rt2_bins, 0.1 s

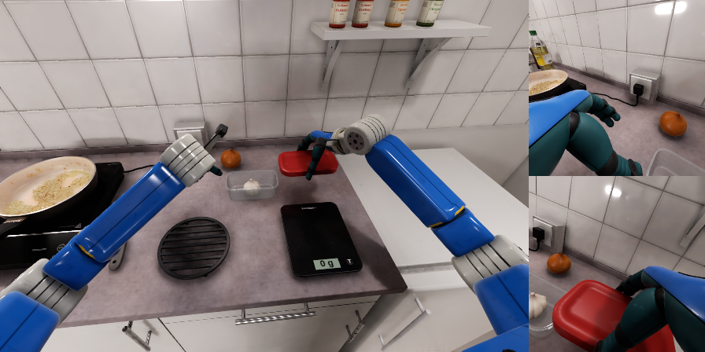R 684 -175 120, 11 38 -92, 99 0 12, 96, tips 15 -13 123, 21 99 126, 4 97 126. L 644 108 145, 50 -35 -79, -55 -83 2, 70, tips 15 -5 124, 21 -89 126, 4 -89 126. Camera 139 -8 543, 75 -6 -65, -9 -100 0

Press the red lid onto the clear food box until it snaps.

0 127 144 130 128 125 129 39 128 128 128 128 128 128 128 128 128 124 138 132 126 125 121 70 128 128 128 128 128 128 128 128 128
